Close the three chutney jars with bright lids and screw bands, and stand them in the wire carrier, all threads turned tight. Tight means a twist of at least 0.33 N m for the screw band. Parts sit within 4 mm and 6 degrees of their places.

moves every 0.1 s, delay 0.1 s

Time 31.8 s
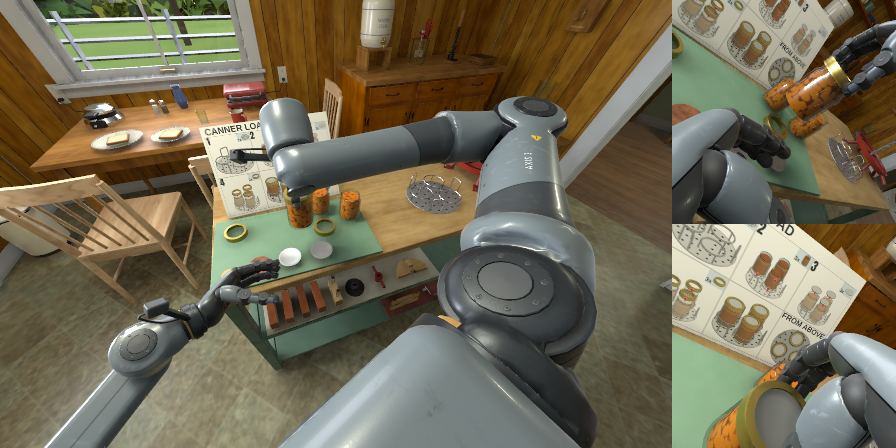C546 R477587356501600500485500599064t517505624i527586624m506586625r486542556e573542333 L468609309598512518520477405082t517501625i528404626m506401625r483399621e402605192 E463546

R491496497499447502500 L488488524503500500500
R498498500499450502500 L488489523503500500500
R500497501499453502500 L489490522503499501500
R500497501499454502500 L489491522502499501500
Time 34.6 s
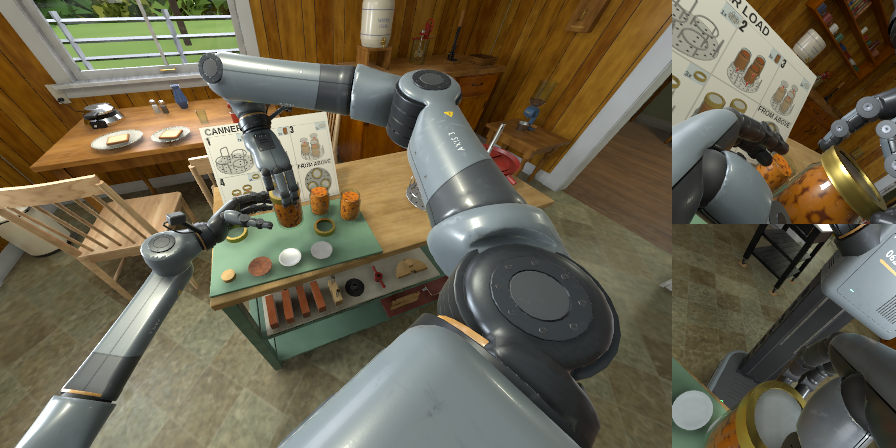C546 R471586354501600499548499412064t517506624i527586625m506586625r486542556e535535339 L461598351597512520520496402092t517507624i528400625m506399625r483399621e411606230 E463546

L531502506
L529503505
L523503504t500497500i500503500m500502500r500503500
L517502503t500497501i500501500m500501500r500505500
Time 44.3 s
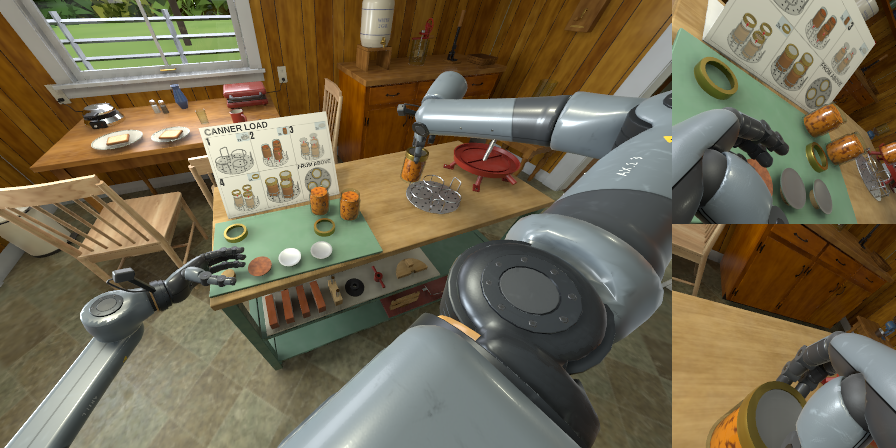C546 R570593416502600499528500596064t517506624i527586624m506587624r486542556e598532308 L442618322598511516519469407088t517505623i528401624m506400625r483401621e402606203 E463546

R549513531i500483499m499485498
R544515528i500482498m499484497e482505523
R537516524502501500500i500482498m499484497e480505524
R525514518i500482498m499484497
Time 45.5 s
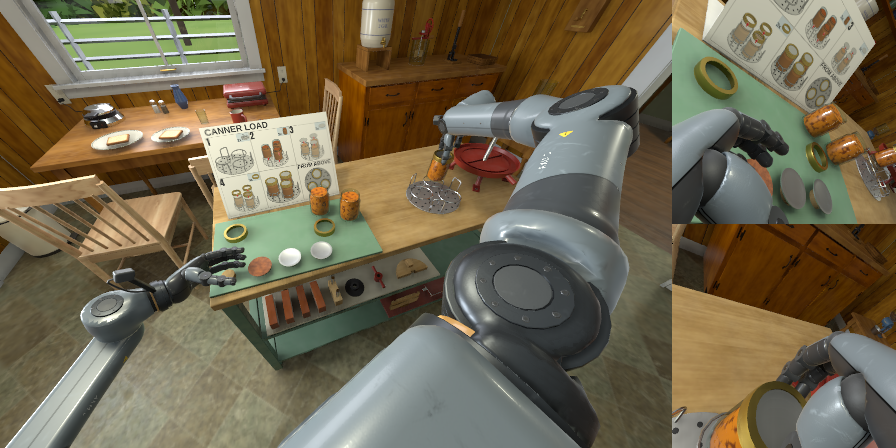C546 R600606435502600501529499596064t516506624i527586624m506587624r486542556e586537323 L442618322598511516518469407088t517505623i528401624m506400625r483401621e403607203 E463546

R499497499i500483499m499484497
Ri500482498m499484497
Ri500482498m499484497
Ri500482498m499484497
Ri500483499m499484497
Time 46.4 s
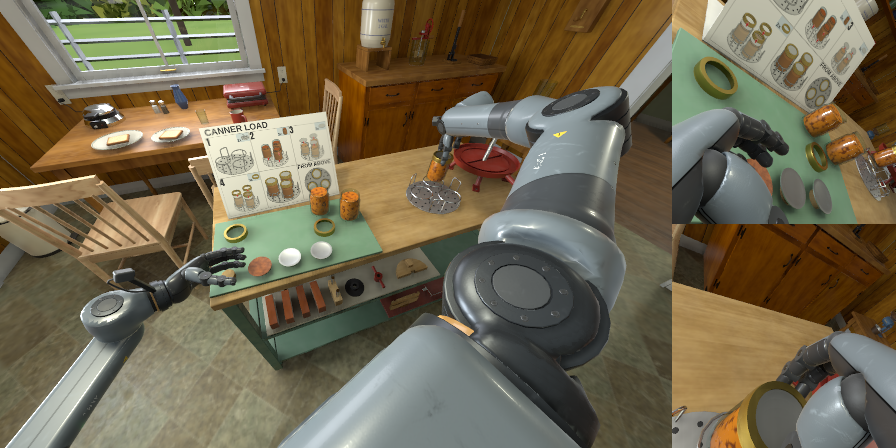C546 R600607435502600500529499596064t516506624i527586625m506587624r486542556e585537324 L442618322598511516518469407088t517505623i528401624m506400625r483401621e402607203 E463546

R500511500i500482498m499484497
R501511499i500483499m499484497
R500510499i500483499m499484497
R499509499i500483499m499484497
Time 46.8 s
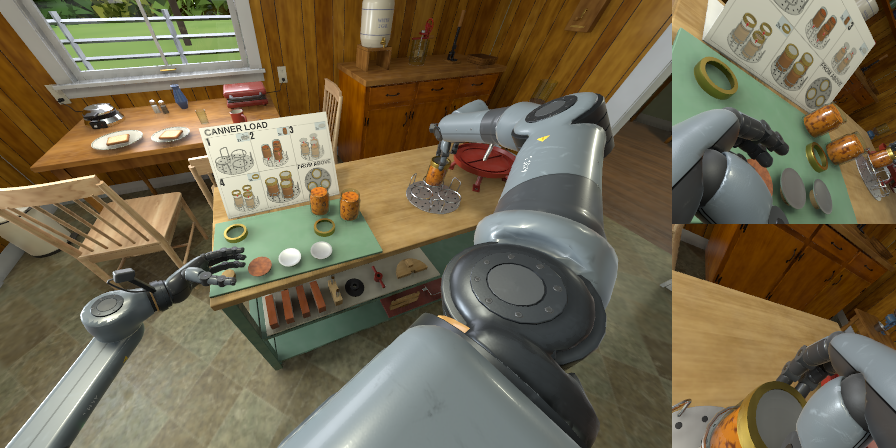C546 R600614436503600499529501596064t516506624i527586625m506587624r486542556e582540326 L442618322598511516519469407088t517505623i528401624m506400625r483401621e402607203 E463546

R499508499i500482498m499484497
R500505499i500482498m499484497
R500502499i500482498m499484497
R500500500i500483499m499484497
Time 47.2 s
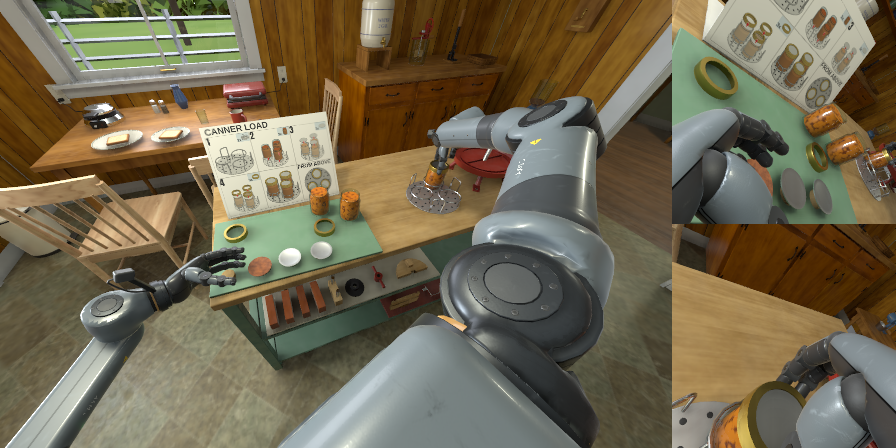C546 R600618436503600499529501596064t516506624i527586624m506587624r486542556e582541327 L442618322598511516518469407088t517505623i528401624m506400625r483401621e403607202 E463546

R499501500t502521499i500490500m499490499
Rt500503500i500498500m500498500
Rt500499500i500501500m500501500
R500500499t500499500i500501500m500501500
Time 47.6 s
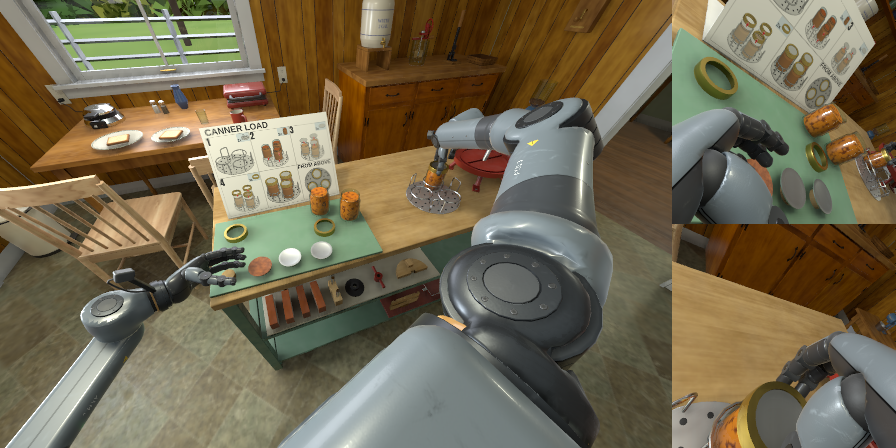C546 R600618436503600499529500596066t516504624i527587625m506587624r486542556e582542328 L442618322598511516518469407088t517505623i528401624m506400625r483401621e403607203 E463546

Rt500499500i500502500m500502500
Rt500498500i500502500m500502500
Rt500495500i501507500m500506500r500499503
Rt501497500i500505500m500505500r500498506
Rm500503500r500498506
Rr500499506
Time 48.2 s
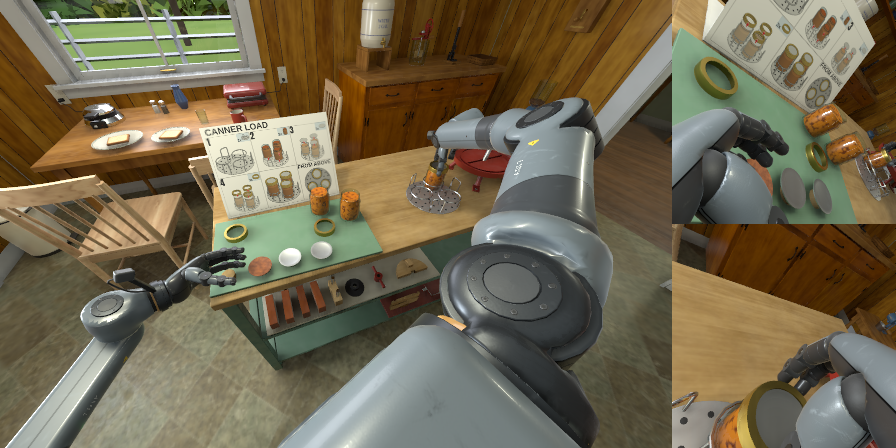C546 R600618436503600499529500596078t516499624i528594625m506594624r487541559e582542327 L442618322598511516518469407088t517505623i528401624m506400625r483401621e403607203 E463546

Rr500500504
Rr500500503
hold
Rr500500501
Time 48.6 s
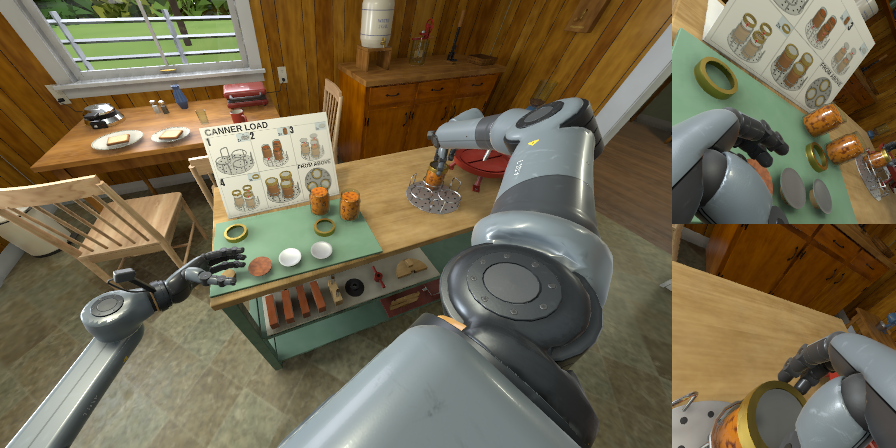C546 R600618436503600499529500596078t517500624i528594625m506594624r487540566e582542327 L442618322598511516518469407088t517505623i528401624m506400625r483401621e403607203 E463546

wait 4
R501500500
hold
hold
R500490500500495500500
R497479498500490500500t500498500i500502500m500501500
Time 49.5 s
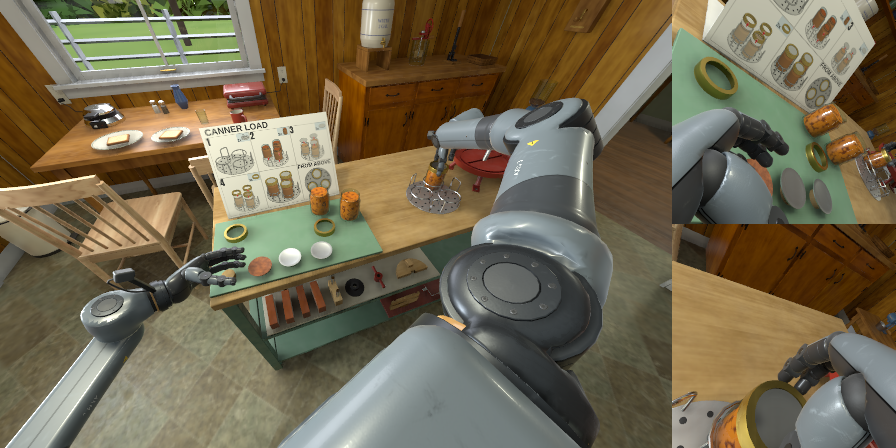C546 R600618436503600499529500596078t517500624i528594625m506594624r487540566e582542327 L442618322598511516518469407088t517505623i528401624m506400625r483401621e403607203 E463546

R484474488500483500500
R469474478500477500500i500501500
R459480470500473500500
R453488466500470501500
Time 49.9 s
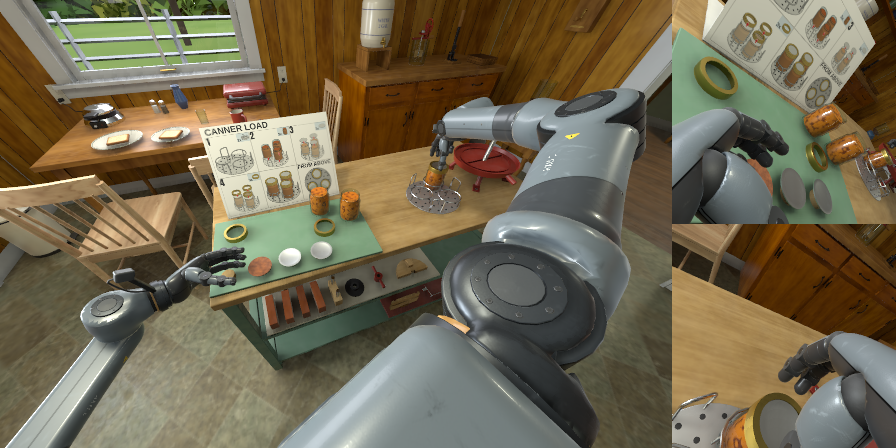C546 R593609431503600499505500600081t517498624i528595625m506595624r487540566e589536320 L442618322598511516518469407088t517505623i528401624m506400625r483401621e403607203 E463546

R451495466500469501500
R450498466499469501500 L500500500
R451499465499470501500
R451500465499470501500
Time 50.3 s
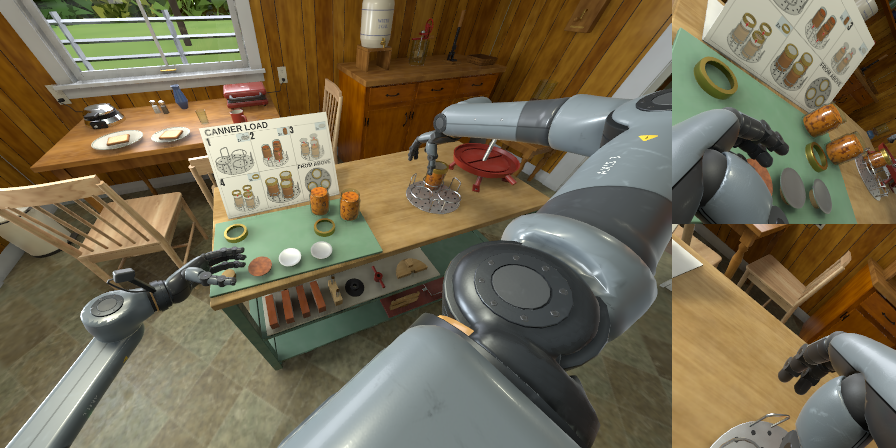C546 R573605417503600501460500592081t517498624i528595625m506595624r487540566e597532309 L442618322598511516518469407088t517505623i528401624m506400625r483401621e403607203 E463546

R451502465499469501500
R450503466499469501500e502503499
R451505466499469501500
R451505466499469501500
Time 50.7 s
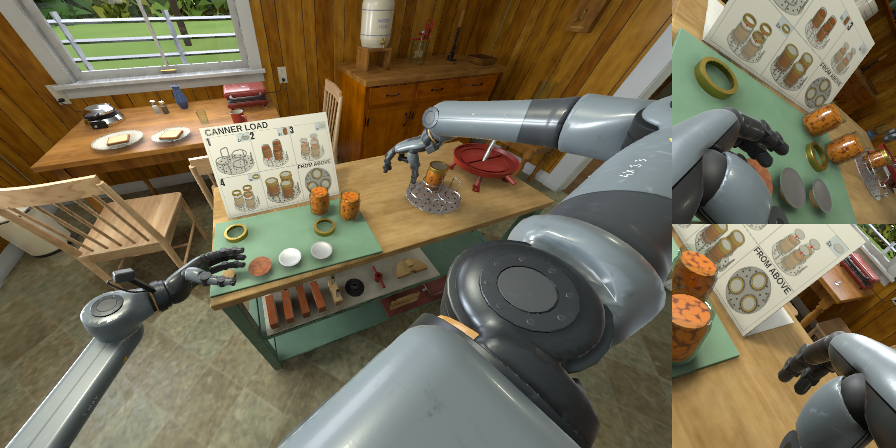C546 R552606402502600502423500564081t517498624i528595625m506595624r487540566e599532306 L442618322598511516518469407088t517505623i528401624m506400625r483401621e403607203 E463546

R451507464498469500500
R450507465498470501500
R451507466499470501500
R452508466499470500500
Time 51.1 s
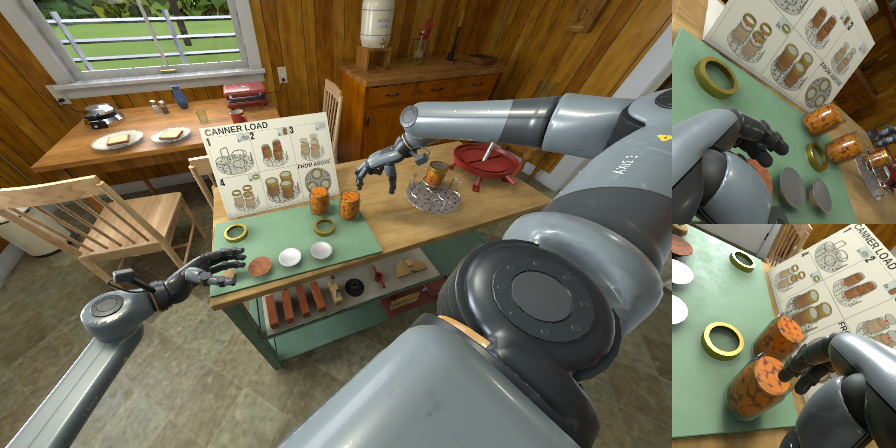C546 R530608387501600502403501523081t517498624i528595625m506595624r487540566e596532310 L442618322598511516518469407088t517505623i528401624m506400625r483401621e403607203 E463546

R452510465499469500500
R452510466499470500500
R452511466499470500500
R453512467499470501500e466500527
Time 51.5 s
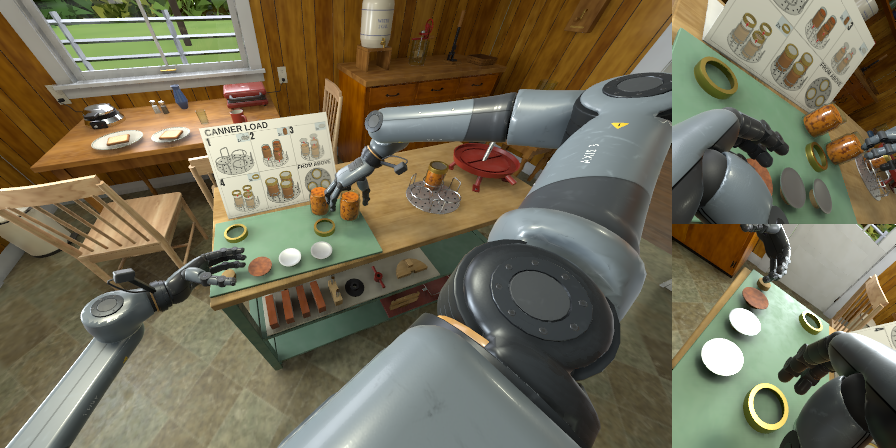C546 R509612372501600501403501477081t517498624i528595625m506595624r487540566e588532319 L442618322598511516518469407088t517505623i528401624m506400625r483401621e403607203 E463546

R454513468499470501500
R454514468500470500500
R455517468500470500500
R456519469500470500500e452510522
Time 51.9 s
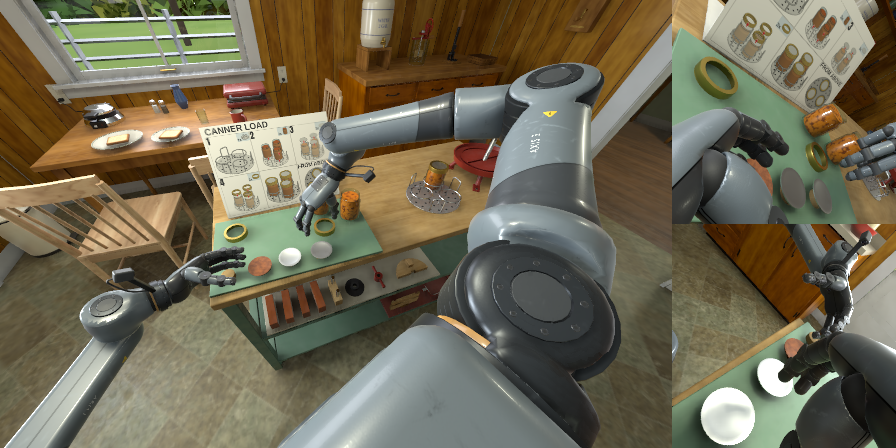C546 R489618357500600501423501436081t517498624i528595625m506595624r487540566e572532331 L442617322598511516519469407088t517505623i528401624m506400625r483401621e403606203 E463546

R463522474500473500500e452512518
R471522479500476500500e457514513
R482519487499481500500e468514508
R491515494500487501500e481510504
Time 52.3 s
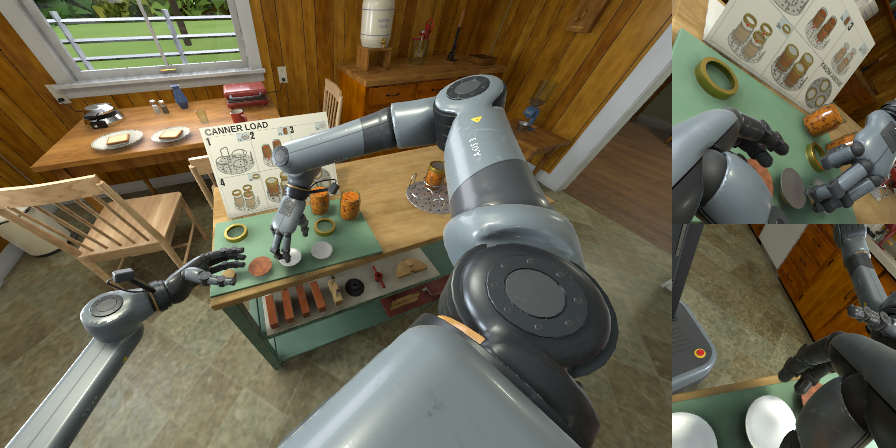C546 R472627345501600500457500410081t517498624i528595625m506595624r487540566e551538339 L442618322598511516518469407088t517505623i528401624m506400625r483401621e403606203 E463546

R497509498500494501500
hold
hold
hold
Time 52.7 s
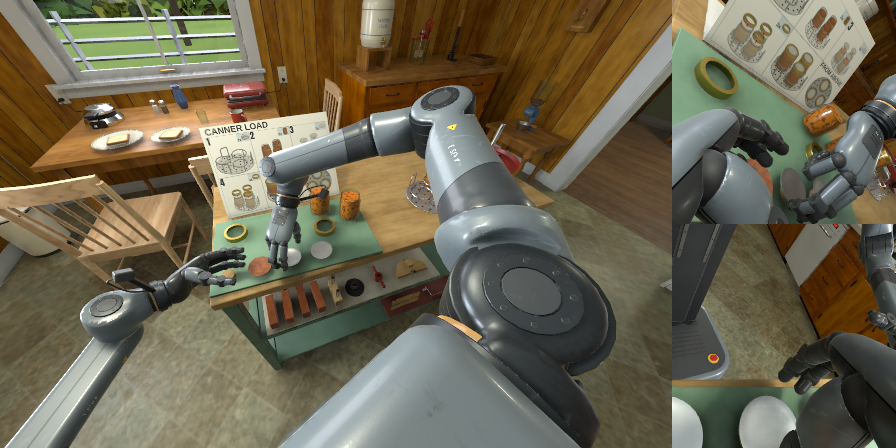C546 R470632343500600499468500405081t517498624i528595625m506595624r487540566e546541340 L442618322598511516518469407088t517505623i528401624m506400625r483401621e403606203 E463546

R499504500501500500500
R497509501t500502500i500497500m500497500
R498510501i500499500m500498500
R499508500i500499500r500500499
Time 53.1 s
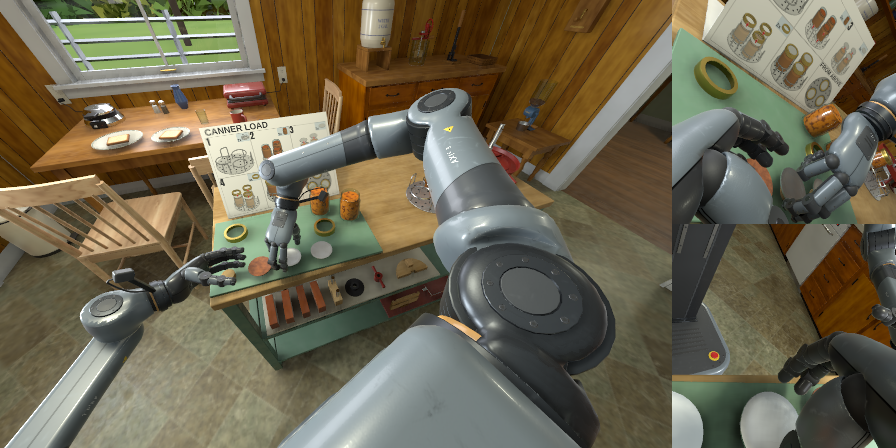C546 R469634344500600500468500405078t517499624i528594625m506594624r487540566e545542340 L442618322598511516518469407088t517505623i528401624m506400625r483401621e403606203 E463546

R500505500t500503500i500496500m500496500r500500501
R500503500t500504500r500500501
Rt500501500i500499500m500499500
Rt500502500i500499500m500499500r500500499
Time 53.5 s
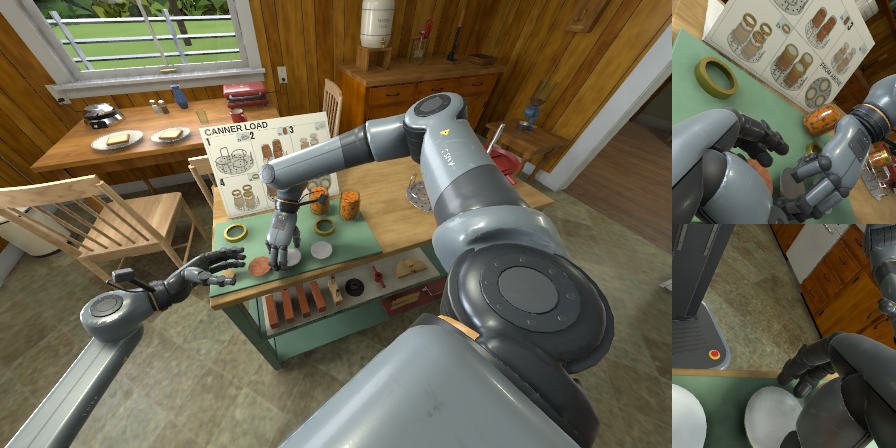C546 R469636344500600500468500405072t517502624i528591625m506590624r487540567e544544340 L442618322598511516518469407088t517505623i528401624m506400625r483401621e403606203 E463546

Ri500497500m500498500r500500499
Rt500504500i499495500m500495501
Rt500504500i499494500m500495500
Rt500504500m500496500r500500501
Rt500504500i500498500
Rt500501500r500500499
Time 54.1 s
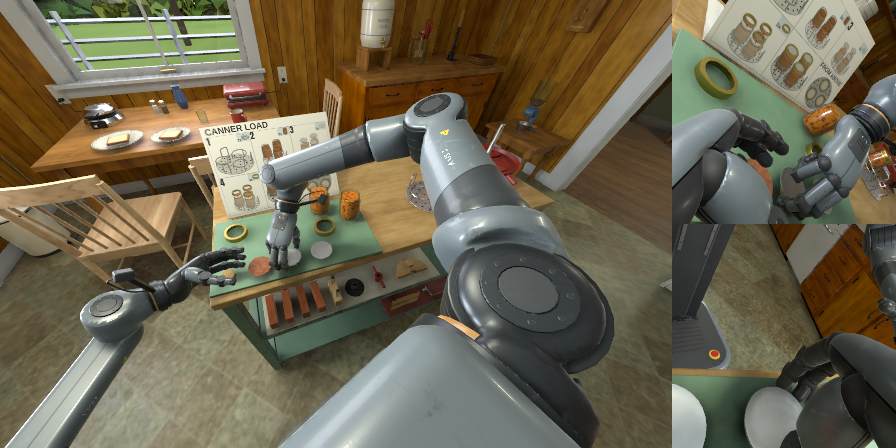C546 R469636344500600500468500405062t517506624i527585625m506585624r487540566e544544340 L442618322598511516518469407088t517505623i528401624m506400625r483401621e403606203 E463546

hold
Rr500500498
Rt500502500i500498500
Rr500500499
Rr500500499
Rm500499500
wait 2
R501489501500502500500
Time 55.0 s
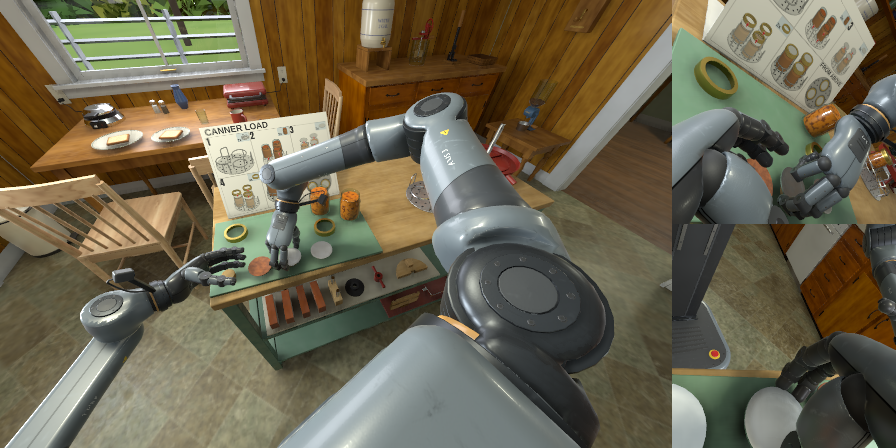C546 R469636344500600500468500405061t517507624i527584625m506584624r487540564e544544340 L442618322598511516518469407088t517505623i528401624m506400625r483401621e403606203 E463546

R502477505500504500500
R507468519500506500500e511485497
R512463533500508500500e512485496
R516464545500510500500e511490497
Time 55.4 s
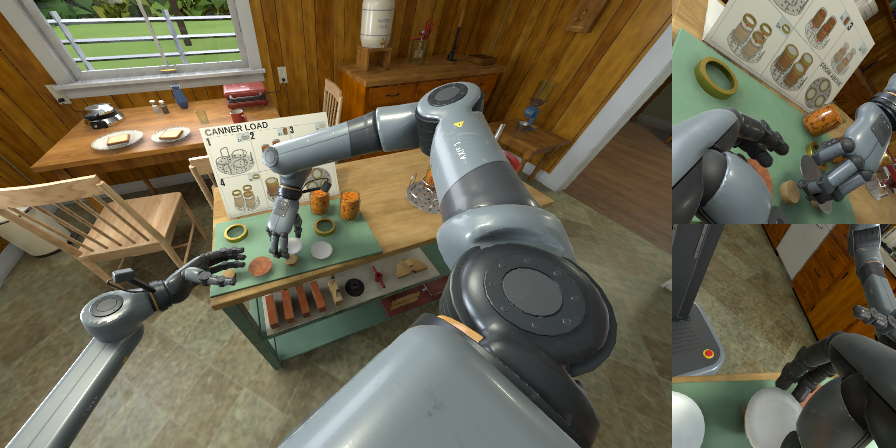C546 R471626350500600501461501408061t517507624i527584625m506584624r487540564e547540340 L442618322598511516518469407088t517505623i528401624m506400625r483401621e403607203 E463546

R518470551500511500500e507495498
R519475554500511500500e500499500
R519479554500511499500e494502501
R519483554500511499500e489508503
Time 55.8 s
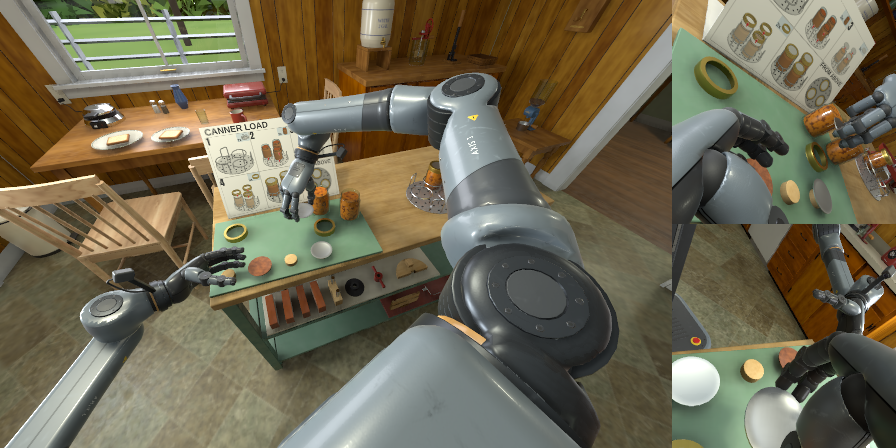C546 R479612372500600500446500416061t517507624i527584625m506584624r487540564e551536339 L442617322598511516519469407088t517505623i528401624m506400625r483401621e403606203 E463546

R518488552500510500500e485515504
R516496544501510500500
R513502536501509500500
R508507523501507500500
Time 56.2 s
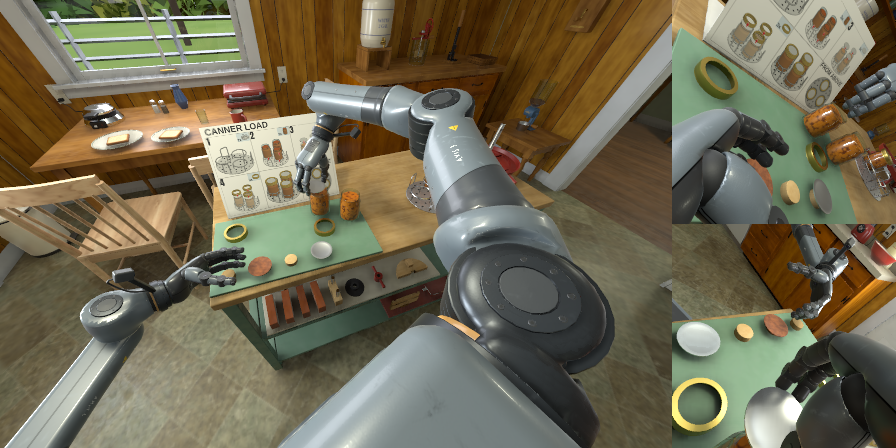C546 R486609393500600500434500425061t517507624i527584625m506584624r487540564e545542340 L442618322598511516519469407088t517505623i528401624m506400625r483401621e403606203 E463546

R503510511501505499500
R501506505
hold
R500500500
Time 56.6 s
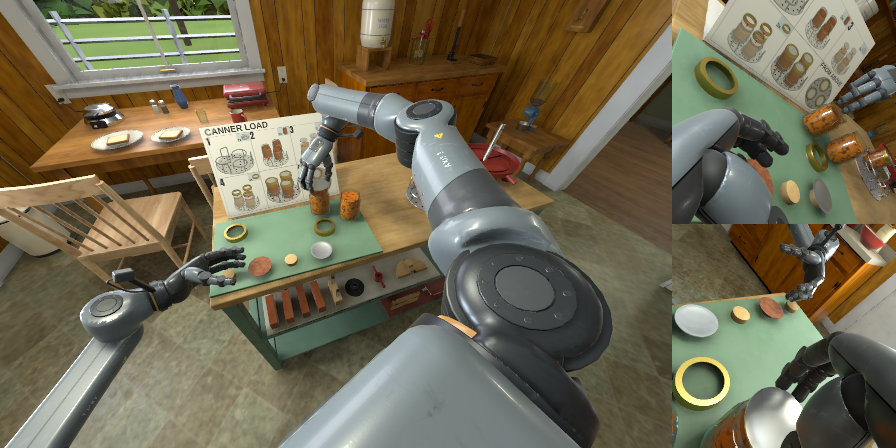C546 R488611398501600500429501429061t517507624i527584625m506584624r487540564e540546341 L442618322598511516519469407088t517505623i528401624m506400625r483401621e403606203 E463546

hold
R500501499
R500504499
R501508498
R500509499
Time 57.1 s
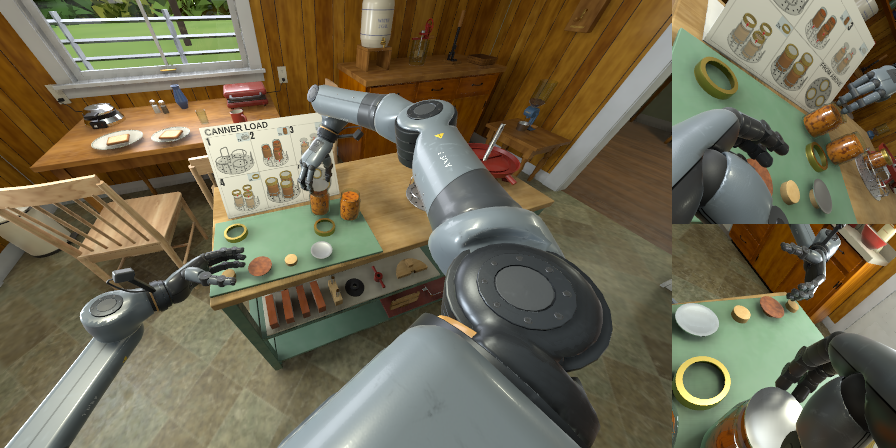C546 R488612397501600501430501429061t517507624i527584625m506584624r487540564e540546341 L442617322598511516518469407088t517505623i528401624m506400625r483401621e403606203 E463546

R500507500
R500504500
R500503499t500501500i500499500
hold
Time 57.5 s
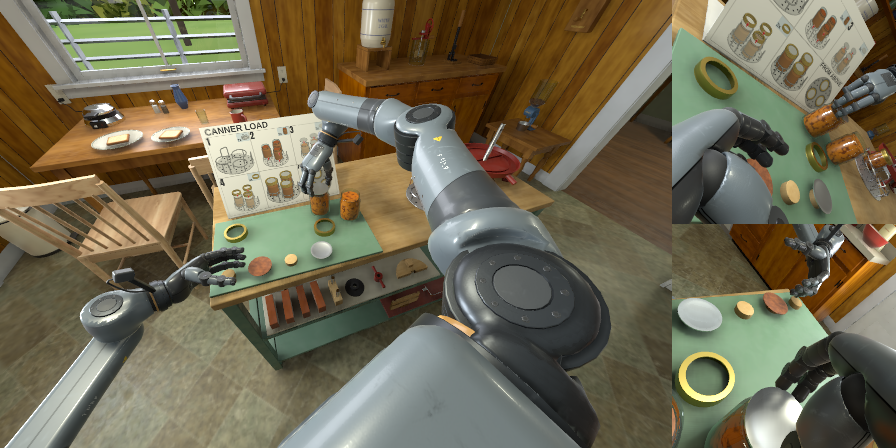C546 R488615397501600501430501429061t517507624i527584625m506584624r487540564e540547341 L442618322598511516518469407088t517505623i528401624m506400625r483401621e403606203 E463546

Rt500499500i500501500m500501500
Rt500499500i500502500m500502500
Rt500498500i500503500m500503500
Rt500497500i500503500m500503500
Rt500496500i501506500m500505500r500500501
Rt500498500r500500502
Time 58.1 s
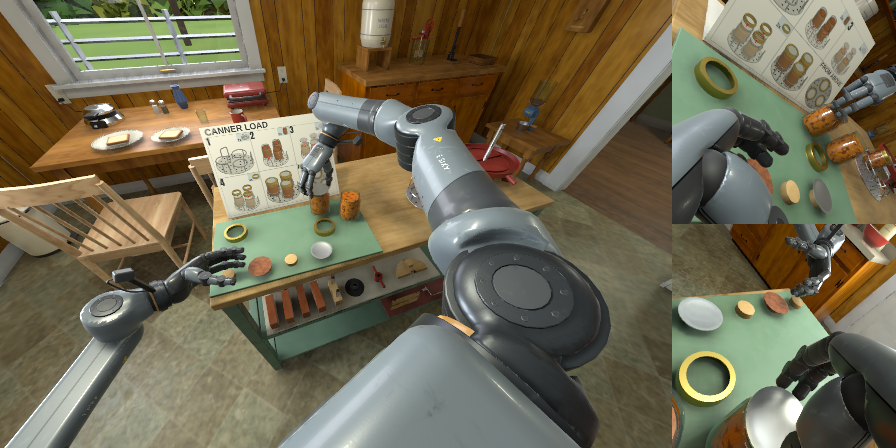C546 R488616397501600501430501429067t517504624i527587625m506588624r487540564e540548341 L442618322598511516518469407088t517505623i528401624m506400625r483401621e403606203 E463546

Ri500503500m500503500
hold
Rr500500501
hold
R500500500
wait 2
R499490500500501500500
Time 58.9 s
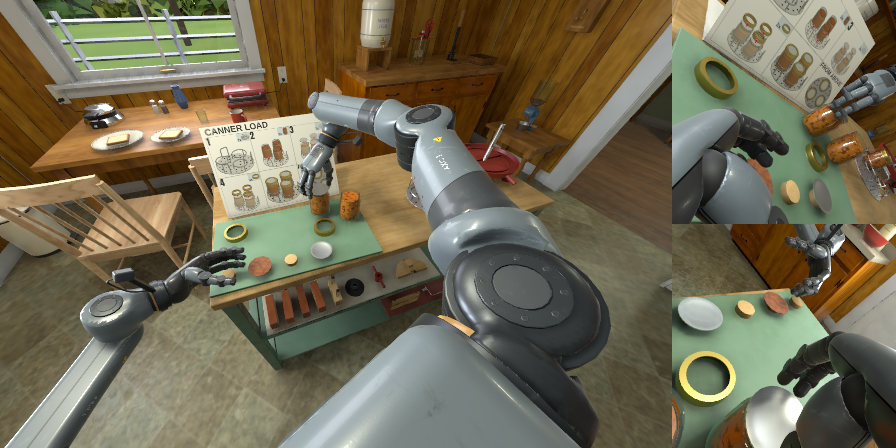C546 R488616397501600501430501429073t517502624i528592625m506591624r487540567e540548341 L442617322598511516518469407088t517505623i528401624m506400625r483401621e403606203 E463546

R495481498500502500500t500497500i500503500m500503500
R479481490500503500500t500493500i501506500m500507500
R461488482499504500500
R450498478499505500500
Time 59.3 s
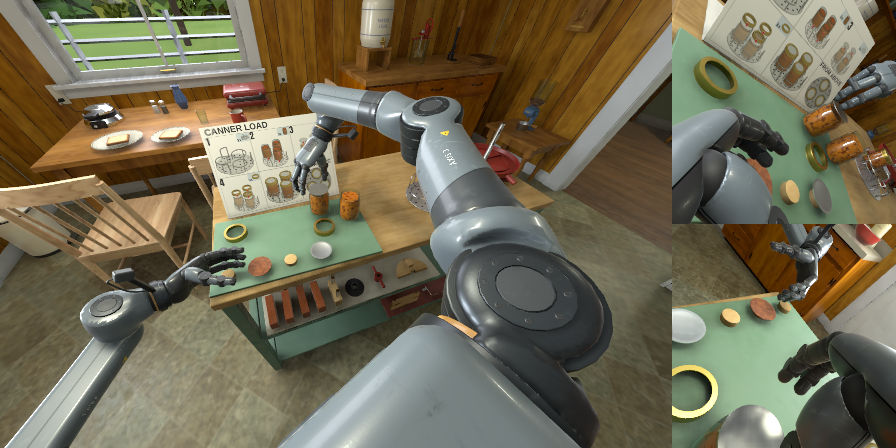C546 R481610394501600501427501432082t517497624i528596625m506596625r487540567e541545341 L442617322598511516518469407088t517505623i528401624m506400625r483401621e402606203 E463546

R446508478500506501500i500501500e484497500
R446514478500506501500
R448516477500505500500
R448519477500505500500
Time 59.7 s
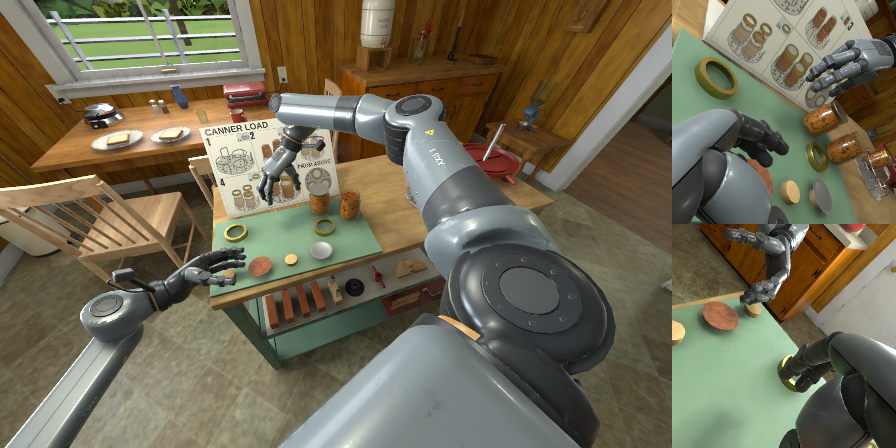C546 R458613384501600500421501438086t517495624i528598625m506598624r487540567e535544340 L442618322598511516518469407088t517505623i528401624m506400625r483401621e403606203 E463546

R448521478500506501500e471510496
R449522479500506501500e467509493
R451522480500506501500
R457523482500505501500
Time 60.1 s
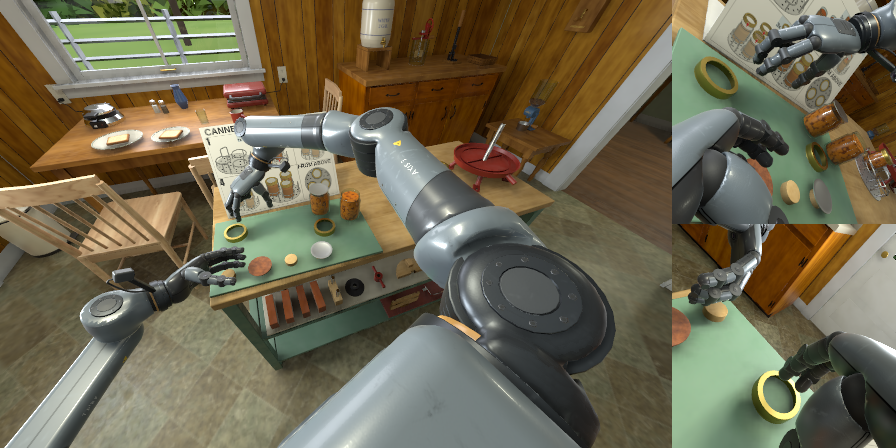C546 R436622374500600499417500445086t517495624i528598625m506598624r487540567e521548338 L442617322598511516518469407088t517505623i528401624m506400625r483401621e403606203 E463546

R465522485501505501500
R475518490501504500500
R486513495
R494507498500501501500
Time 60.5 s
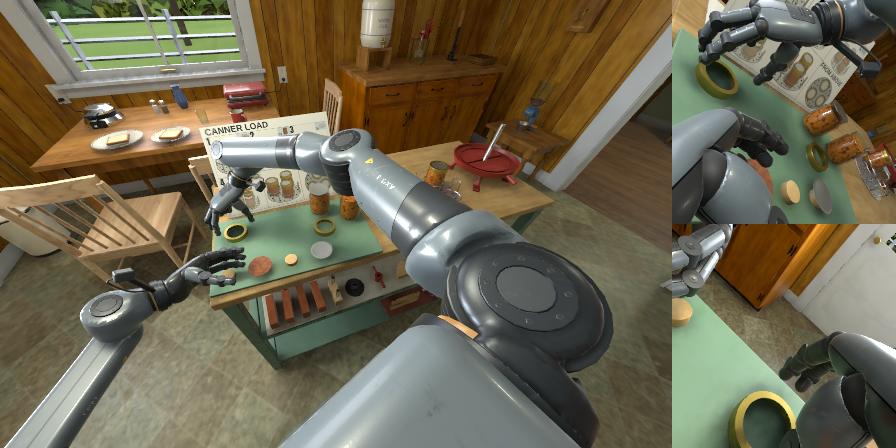C546 R423630369500600499413500450086t517495624i528598625m506598624r487540567e509555334 L442617322598511516518469407088t517505623i528401624m506400625r483401621e403606203 E463546

hold
hold
hold
R500507500501500500500
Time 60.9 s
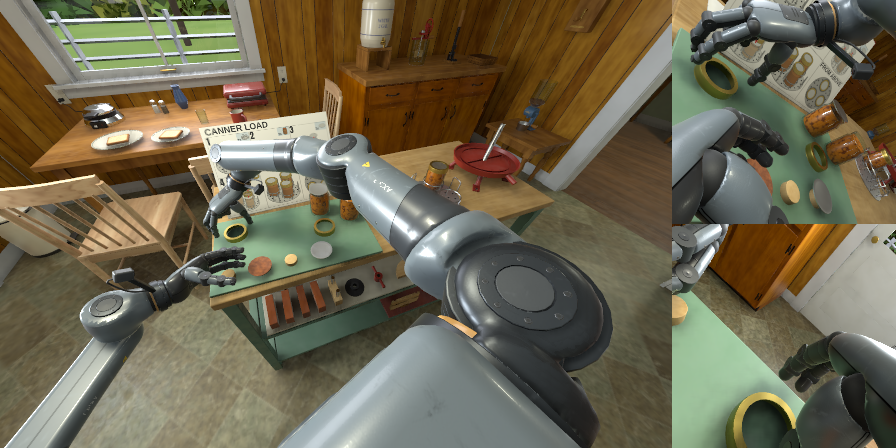C546 R421632368500600499413499451086t517495624i528598625m506598624r487540567e508556333 L442617322598511516518469407088t517505623i528401624m506400625r483401621e403606203 E463546

R500512501
R501513501
R501511501
R500508500
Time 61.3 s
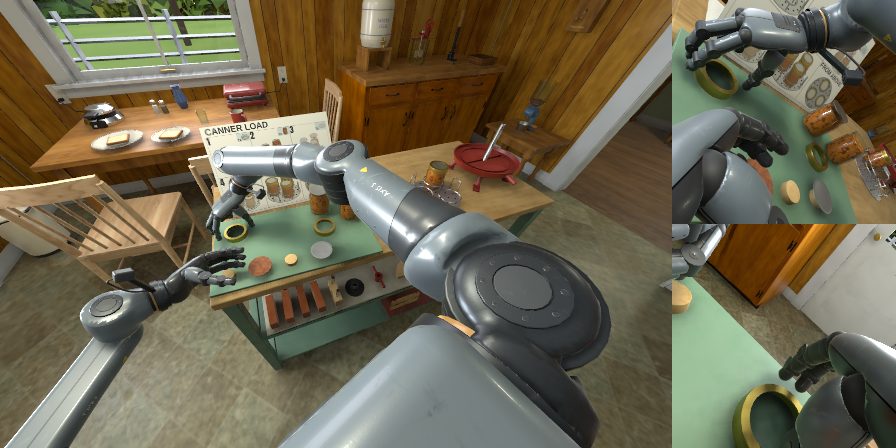C546 R421636368500600500413500451086t517495624i528598625m506598624r487540567e507559332 L442617322598511516518469407088t517505623i528401624m506400625r483401621e403606203 E463546

R500504500
hold
R500500500
Rt500502500i500497500m500497500
Rt500508500i499492500m500491500
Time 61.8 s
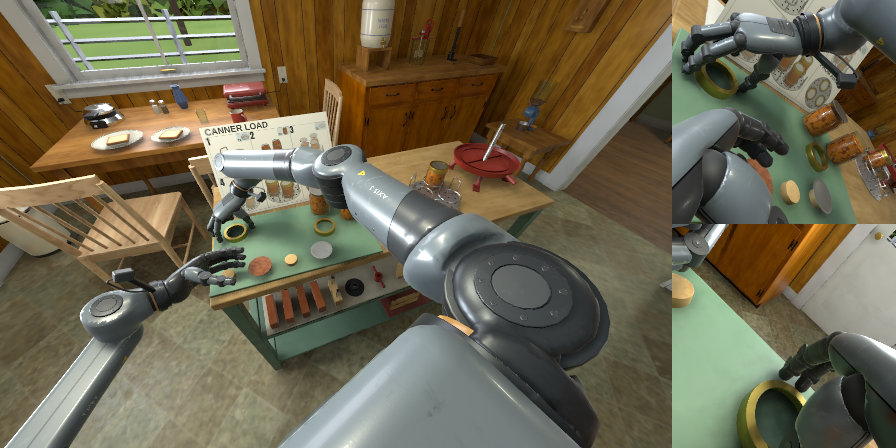C546 R421638368500600500413500451086t517495624i528598625m506598624r487540567e506561332 L442617322598511516518469407088t517505623i528401624m506400625r483401621e403606203 E463546

Rt500511500i499488500m500488500
Rt500511500i499488500m500488500
Rt500510500i500495500m500495500
Rt500503500i500499500m500499500
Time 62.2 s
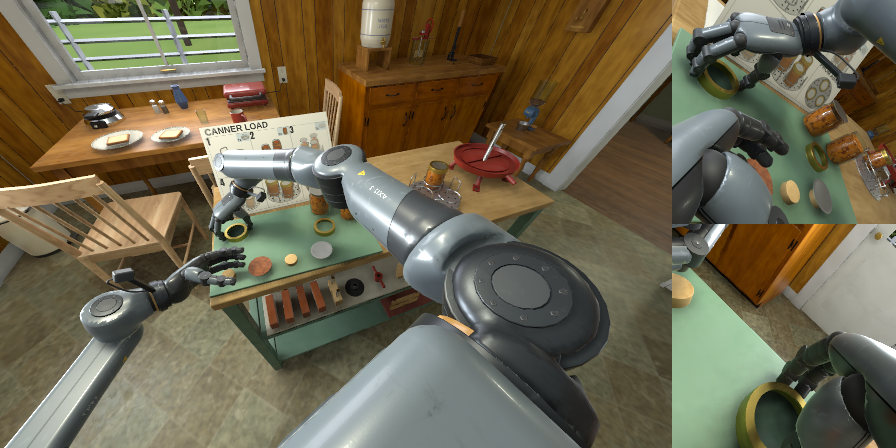C546 R421638368500600500413500451066t517504624i527587625m506587625r487540567e506561332 L442617322598511516518469407088t517505623i528401624m506400625r483401621e403606203 E463546

Rt500509500i500497500m500497499r500500498
Rt501515500i500493500m500493499r500500497
Rt501516500i499492500r500500497
Rt501517500i499491500m500491499r500500497
Rr500500497
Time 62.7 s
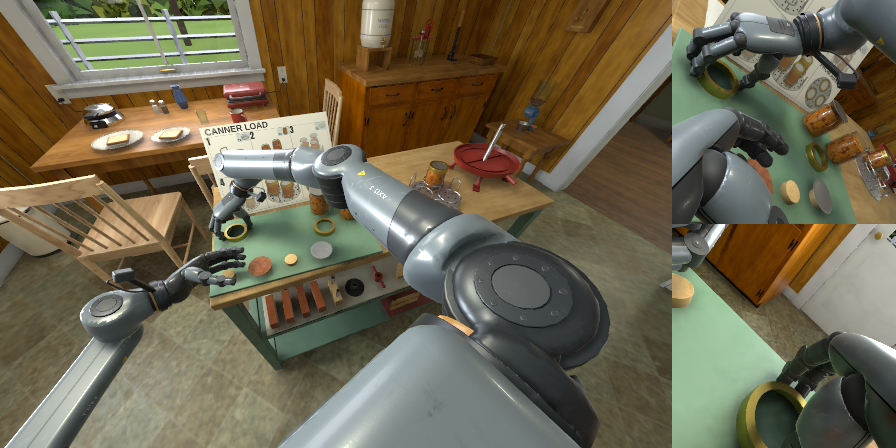C546 R421638368500600500413500451065t517505624i527587625m506587624r487540564e506561332 L442617322598511516518469407088t517505623i528401624m506400625r483401621e403606203 E463546

Rr500500497
Rr500500497
R500499500t501521499i499489500m500490499
R502491501501499499500t502531496i499484499m500485498r500501498e501489501
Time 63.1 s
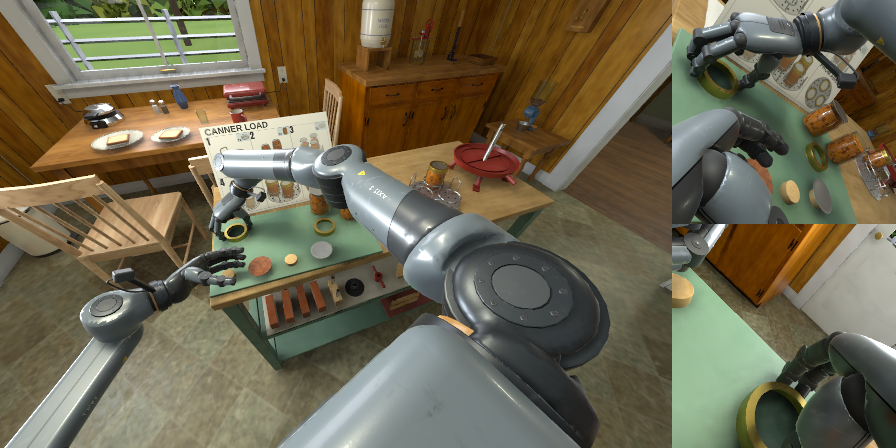C546 R421638368500600500413500451065t517505624i527586625m506586624r487540560e506561332 L442617322598511516518469407088t517505623i528401624m506400625r483401621e403606203 E463546

R508480503501497499500t503533495m500484497r500501498
R523472509501495499500t503534495i499483498
R539471515501494498500m500483497r500501499
R548471520501494498500
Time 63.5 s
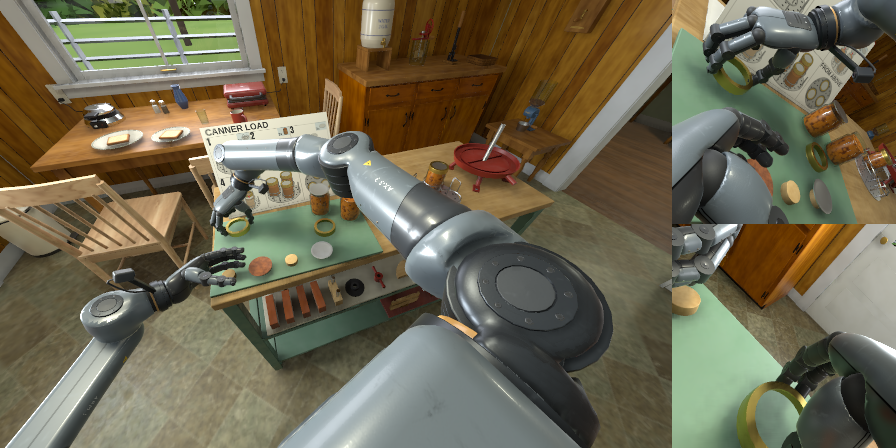C546 R426631371501600502415502447064t516506624i527586625m506586624r487541558e511555335 L442618322598511516518469407088t517505623i528401624m506400625r483401621e403607203 E463546

R552473521501493497500e534481510
R553475521501492497500e529482507
R552477521501492497500e527486504
R553479522501492497500e526490502
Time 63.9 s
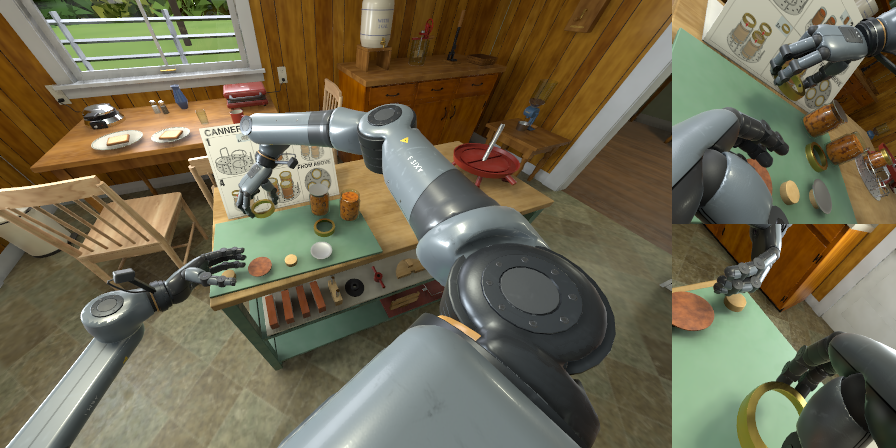C546 R447619380504600505421506439064t516506624i527586624m506586624r487542557e526546339 L442618322598511516518469407088t517505623i528401624m506400625r483401621e403607203 E463546

R554480523501492497500e524491500
R552482522502492498500e521491500
R549485520502492498500
R543491518501493497500
